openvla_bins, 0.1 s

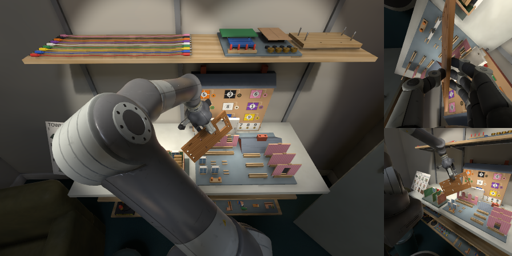R 65 -3 832, 30 46 84, -59 -60 54, 3, tips 0 -16 175, 30 11 178, 0 10 178, -30 11 177. Base. Camera 889, 0 -72 -70

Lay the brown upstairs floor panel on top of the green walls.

124 135 126 123 131 115 0 128 128 128 128 128 128 128 128 128 128 128 128 128 128 128
